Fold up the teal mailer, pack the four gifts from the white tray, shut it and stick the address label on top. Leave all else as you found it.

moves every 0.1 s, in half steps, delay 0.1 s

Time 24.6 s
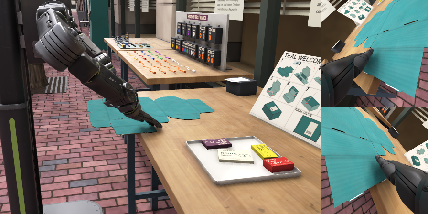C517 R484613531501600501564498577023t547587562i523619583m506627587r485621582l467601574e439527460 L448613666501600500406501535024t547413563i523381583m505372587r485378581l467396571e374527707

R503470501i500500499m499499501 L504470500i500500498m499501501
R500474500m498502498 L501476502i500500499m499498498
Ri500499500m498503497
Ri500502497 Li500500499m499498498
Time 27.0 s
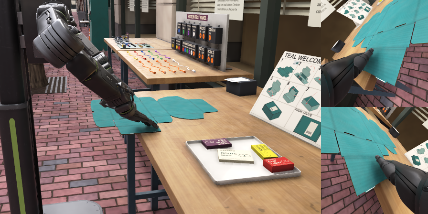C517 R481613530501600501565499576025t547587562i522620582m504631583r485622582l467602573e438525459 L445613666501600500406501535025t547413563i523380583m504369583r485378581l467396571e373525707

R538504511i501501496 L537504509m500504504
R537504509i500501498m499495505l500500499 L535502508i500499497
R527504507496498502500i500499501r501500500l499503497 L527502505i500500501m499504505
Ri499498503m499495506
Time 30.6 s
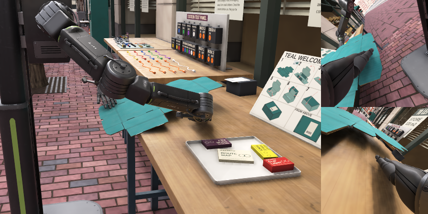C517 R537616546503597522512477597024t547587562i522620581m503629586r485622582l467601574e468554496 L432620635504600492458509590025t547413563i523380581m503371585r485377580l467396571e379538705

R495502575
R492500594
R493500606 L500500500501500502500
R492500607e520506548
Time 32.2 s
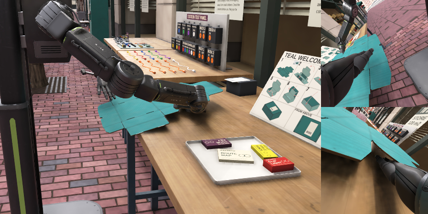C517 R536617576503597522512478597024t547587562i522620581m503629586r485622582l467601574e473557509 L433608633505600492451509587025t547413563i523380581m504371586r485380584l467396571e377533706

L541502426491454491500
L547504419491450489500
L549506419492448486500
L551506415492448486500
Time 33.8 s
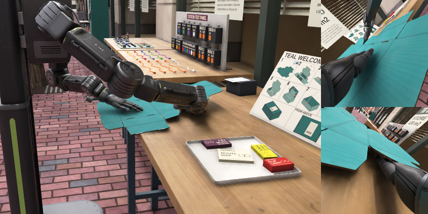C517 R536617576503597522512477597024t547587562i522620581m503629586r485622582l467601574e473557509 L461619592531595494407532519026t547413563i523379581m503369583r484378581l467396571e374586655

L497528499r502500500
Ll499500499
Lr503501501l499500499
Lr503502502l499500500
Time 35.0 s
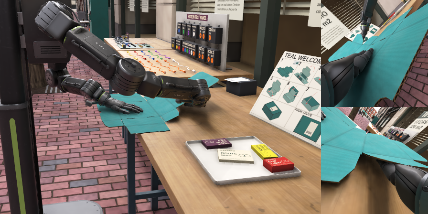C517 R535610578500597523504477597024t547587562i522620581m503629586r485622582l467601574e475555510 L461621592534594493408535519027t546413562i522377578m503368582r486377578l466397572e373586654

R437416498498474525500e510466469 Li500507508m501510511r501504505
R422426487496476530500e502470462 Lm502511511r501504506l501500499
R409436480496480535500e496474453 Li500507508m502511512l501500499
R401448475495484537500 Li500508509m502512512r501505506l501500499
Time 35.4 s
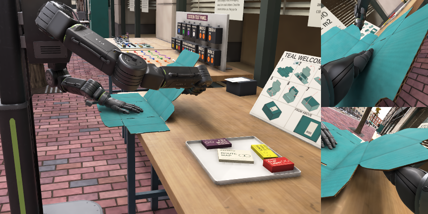C517 R526597578485597521494478597024t545588563i522620581m503629586r485622582l467601574e476550506 L461621592535594493408535519027t546413563i522378579m503369583r486377579l466397572e373586654

R396458470492486536500 Li500508509r501505506l500500498
R393468467490486535500t504499499e483482448 Li500509509m502513513l500499497
R393482463487486534500e483476448 Li500509509r501505506l500499496
R395492462486488533500t505499499e481478449 Li500509509m502513513r500504505l500498495
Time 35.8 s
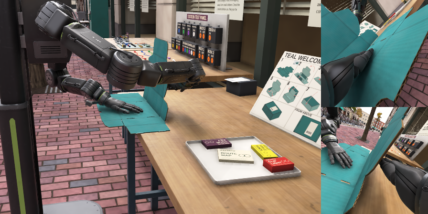C517 R509591574466593515491481598024t544588563i522620581m503629586r485622582l467601574e474547498 L462621592535593493409536519026t546413563i522378580m503369583r486377580l467397572e373586654

R399504462486488528500t506499499 Lr500505506l500498496
R405512464486490522500 Li500509510m502514514l500501502
R419520471487490515500t505498499 Lr501506507
R432526476489492509500t504498500 Li500510510m502515514l500501503
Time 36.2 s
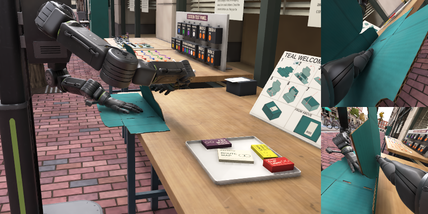C517 R493591568452588506488487598024t546588561i522620581m503629586r485622582l467601574e471545490 L462621592535593493409536519026t546413563i522378580m503370584r485377581l467396570e373586654

R448532482492494506500t504498501 Lr500506507l500500501
R456538485493496503500 Lm502515514r500506506
R464538488t503498501i500501500 Lr500506506l500500499
R471534489496496500500t499500501i500501500
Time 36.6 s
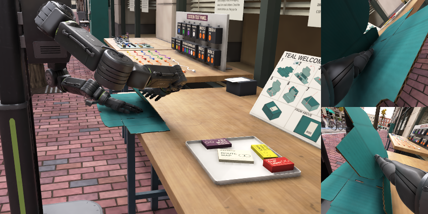C517 R485596565449586500485491598026t550586562i523621580m503629586r485622582l467601574e468546487 L462621592535593493409536519025t546413563i522379581m503370585r485378582l467396571e373586654

R480524494t497501500i500499502m500501499 Lm503515514
Ri500498503 Ll500499499
Ri500497503m501499501
Li501509509m503516514
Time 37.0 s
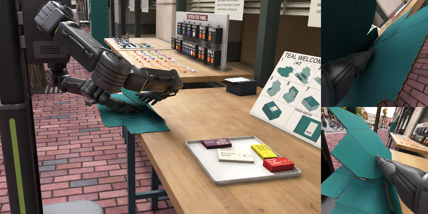C517 R482600563449586499484492598028t547587562i523623579m503632582r485622582l467602574e466547486 L462621592535593493409536519025t546413563i522379581m503370585r485378582l467397572e373586654

Rt499500500 Ll499499498
Ri500497504m501497503
Rm501496504
Ri499496505m501495505 Li501510509l500499499
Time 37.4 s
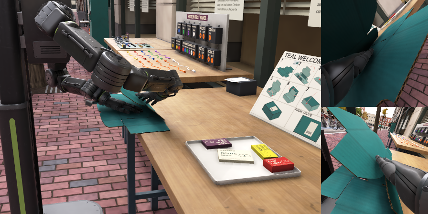C517 R482600564449586499484491598027t546587562i523623579m503631582r485622582l467602573e466547486 L462621592536593493409536519025t546413563i522379581m503371585r485378582l466397572e373586654

Ri499495505m501497504l500500499 Lm503516514r500506506
Rm501496504 Ll500499499
Rm501496504 Ll500499498
Rm501496505l499502497 Lm503516514
Rm501495506
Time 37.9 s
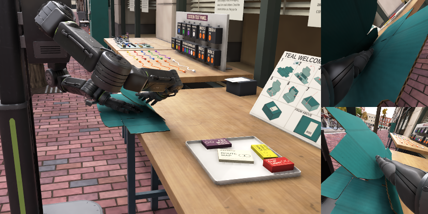C517 R482600564449586500484491598026t546587562i522621580m503630583r485622582l467600575e466547486 L462621592536593493409536519025t546413563i523380581m504371585r485379582l466396571e373586654

Ri500496505m501495507 Lm503516515l500499499
Rm501495506
Ri500495505m501494507l500502497 Ll500499499
Ri499495505 Ll500499498
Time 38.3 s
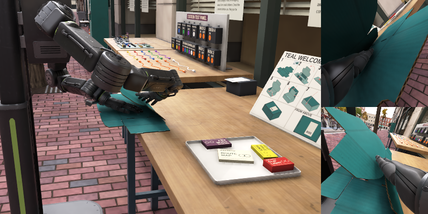C517 R482600564449586500484491598026t546587562i523621580m503630584r485622582l467601574e466547486 L462621592536593493409536519025t546413563i523380581m504371585r485379582l467396571e373586654

Ri499495505 Li500509509m503517514
Ri499495506m501494506
Ll500499499
Rm501494506 Lr500505505l500499499
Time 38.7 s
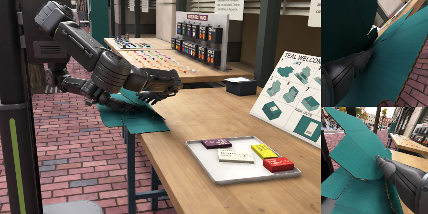C517 R482599564449586500484491598025t546587562i522620581m503629585r485622582l467601574e466547486 L462621592536593493409536519025t546413563i523380582m504371585r485379582l467397572e373586654

Rm501494507
Ri500496504 Ll499499498
Li500509509
Lr499505506
Rm502495505 Ll500499499
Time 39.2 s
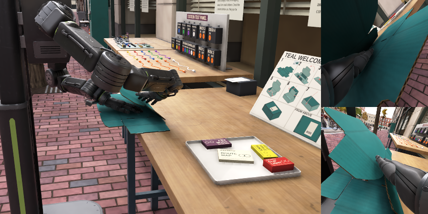C517 R482599564449586500484491598025t546587562i523620582m504629585r485622582l467601574e466547486 L462621592536593493409536519025t546413563i523380581m504371585r485379582l466397572e373586654

Lm503517515l500499499
Ri499497504 Lr500504505
Rm501494506 Lr500506506l500499498
hold
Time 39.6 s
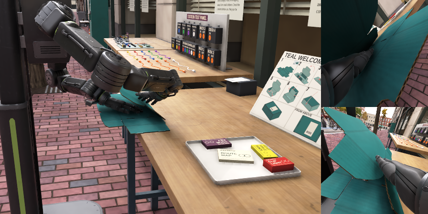C517 R482599564449586500484491598025t546587562i523621582m504629585r485622582l467602574e466547486 L462621592536593493409536519025t546413563i522379581m504371585r485378582l466396571e373586654

Ri499495505m501493507 Lr500507507
Ri499494506 Lr499505505l500499499
Ll500499499
Ri499497503l500500499 Li500509508
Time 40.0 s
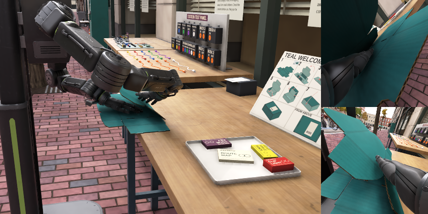C517 R482599564449586500484491598024t546587562i522620583m504629586r485622582l467602573e466547486 L462621592536593493409536519025t546413563i522380582m504371585r485378582l467397572e373586654

Ll500499498
Ri499498502
Rl499502497
Ri500498502 Li500509509l500499499
R499502498 Ll500499499
R504494500i500498502 Lm503518516r500505505
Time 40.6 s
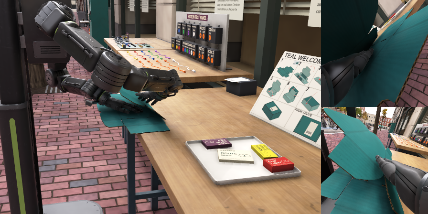C517 R482599564449586500484491598025t546587562i522620582m504629585r485622582l467601575e466547486 L462621592535593493409536519025t546413563i522380581m504371585r485378582l467397572e373586654

R514484502500500500500l500502497 Ll499499498
R527468507502502499500 Li500509509
R543456513504504500500m501494506
R563452522509506496500i500501499m500497503 Ll500499499
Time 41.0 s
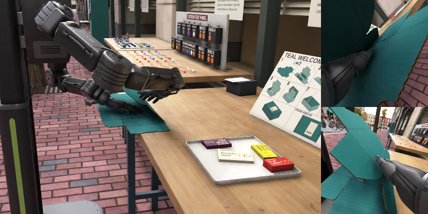C517 R484597564449586501485490598022t546587562i522619583m504625590r485622582l467601574e467546486 L462621592536593493409536519025t546413563i522380582m504371585r485378582l466397572e373586654

R579458530513508490500i500502498m500499501e530490532 Ll500499499
R593472535514508483500m499504496 Lm503517515
R600482536516510477500t502500500m499506495 Ll500499499
R596490527513510476500m499505495 Ll500499499
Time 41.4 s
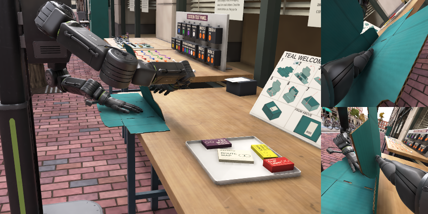C517 R497591569454588508488485598023t546587562i522620582m504625590r485622582l467601574e471545490 L462621592536593493409536519025t546413563i522380582m504371585r485379582l466396571e373586654

R587496513513512475500 Li500508508r499504504
R583500489508514474500t499500501
R576504465505516473500
R565506440504518474500
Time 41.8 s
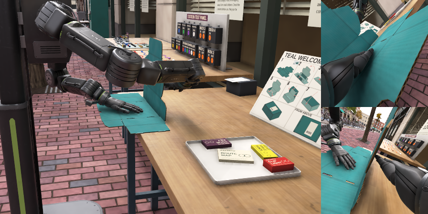C517 R511590570466593516492480598025t548587562i522620582m503629586r485622582l467601574e474545495 L462621592536593493409536519025t546413563i522380581m504371585r485378582l466396570e373586654

R549508419503518477500t501500500
R537510398503520477500e464482435
R531510385502522479500t499500500e456478428
R528510384502522481500t498501500 Lm503518515r500504505
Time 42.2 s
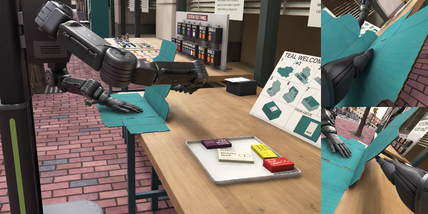C517 R520592558480596520499479598025t548587563i522620582m503629586r485622582l467602574e471544489 L462621592536593493409536519025t546413563i522380581m503371585r485378582l466396570e373586654

R524510394501518484500t497501500
R520508418500514487500t496502500
R513506441499510489500t499500500 Li501508508r500504504
R507504466t501500500 Lm504518515r500505505
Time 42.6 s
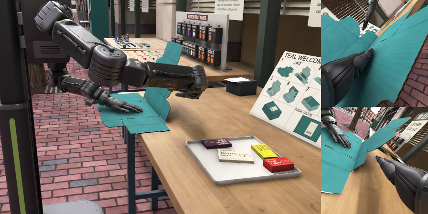C517 R524593542491597523507478597024t545588563i522620582m503629586r485622582l467602573e464541480 L462621592536593493409536519025t546413563i522380581m503371585r485378582l466396570e373586654

Rt503499500l500500499
Rt503499500
Rt502500500 Lr500504504
R500500500l499502497
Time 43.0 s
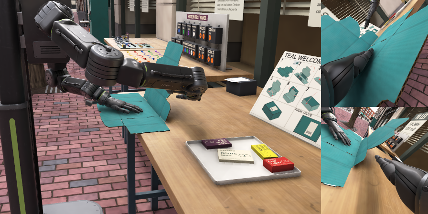C517 R525593539493597523508478597025t548587563i522620582m503629586r485622582l467601575e462541478 L462621592536593493409536519025t546413563i522380581m504371585r485378582l466396570e373586654

Rt498501500
R500498500
R498490501l500502497e499488498 L494512501m504519515e512492503
R498476501e499474498 L494498501e512478503
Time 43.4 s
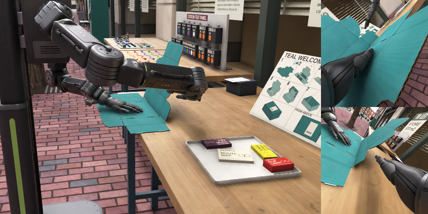C517 R525593539493597523508478597025t547587563i522620582m503629586r485622582l467601574e462541478 L462621592535593493409536519025t546413563i522380581m504371585r485378582l466396570e373586654

R498456501t501500500e499456498 L494478501e512462503
R498438501e498446496 L494456501m503519515r500504504e512450503
R498430501e498440496 L494442501i500506505r500501501e510444502
R496434502e499440498 L496440500i500498498r500497497e508442503
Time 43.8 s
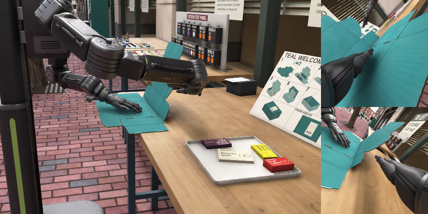C517 R525587539493597523508478597025t548587563i522620582m503629586r485622582l467601574e462536478 L461616592532594494408533519016t546413563i523387589m506382595r485382586l466396570e373582654

R497438503t499501500e500442500 L496440502i499494494m500502502r500496496e507442501
R497442503e501444502 L498444501i499493493m498489492e504442500
R499442503e501444502 L498442501m497486490e503442501
R498444501e501444502 L498446501m497488491e502442499
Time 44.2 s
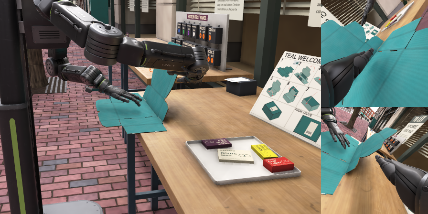C517 R525577539493597523508478597024t547587562i522620582m503629586r485622582l467601574e462526477 L461607592530595494407531520018t547413563i522381583m506384597r485379582l466396570e374573655

R498454501e502448504 L498454501i500499499m499492492e501442497
R498470501e502462504 Lm499494494e499458498
Lm500496496
hold
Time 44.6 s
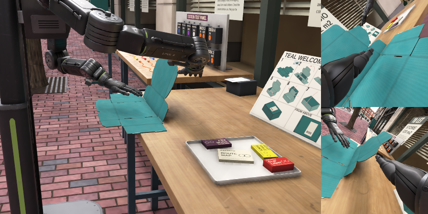C517 R525571539493597523508478597024t547587562i522620582m503629586r485622582l467601574e462518478 L461601592530595494407531520024t547413563i522380581m504372586r485379582l466396570e374564654

hold
Lm500500499
L496498502m500501500
hold
hold
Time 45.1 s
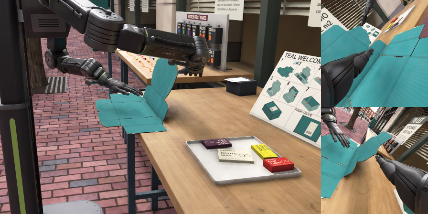C517 R525570539493597523508478597024t547587562i522620582m503629586r485622582l467601574e463517478 L461600592530595494407531520025t547413563i522380581m504371586r485379582l466396570e374563654

R496498502 L498498501t510506501i500501501
Lt524528513i498504504m500504503r501501501
Lt521557527i496508507m500510505r502504503l502500500
Lt494581533i496509507m500514505r503505503l505499500
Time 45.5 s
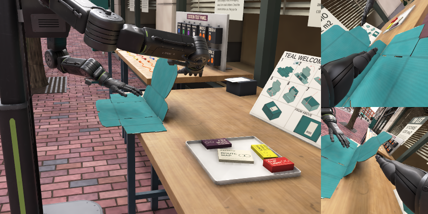C517 R525570539493597523508478597024t547587562i522620582m503629586r485622582l467601574e463517478 L461600592530595494407531520036t563427569i521382584m504374588r486379583l466396570e374563654

Lt454588520m500512502r503506503l507499499
Lt448566503
Lt459537491m500503499r501503501
Lt481516490r501503501
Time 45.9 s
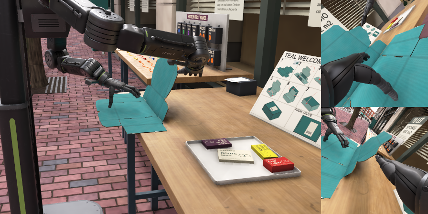C517 R525570539493597523508478597024t547587562i522620582m503629586r485622582l467601574e462517478 L461600592530595494407531520081t525521597i518390590m504388591r489386587l473395570e374563654

Lt496507494
Rl500500499 Lt497502497
Rt513491504i499498502m500499501 Lt499501499
Rt525466516i498495504m500496503r501498502l501501499
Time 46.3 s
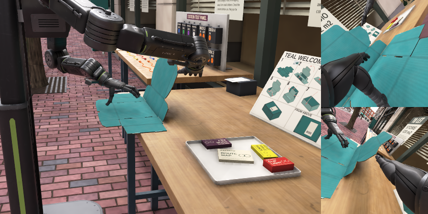C517 R525570539493597523508478597025t547587562i522620582m503629586r485622582l467600575e462517478 L461600592530595494407531520081t514531589i518390590m504389591r490389588l474396571e374563654

Rt517437530i496492507m500491504r503497502l502503497
Rt486415531i496492506m500487503r504492505l505504496
Rt448413514m500488501r504492504l506505495
Rt448441500
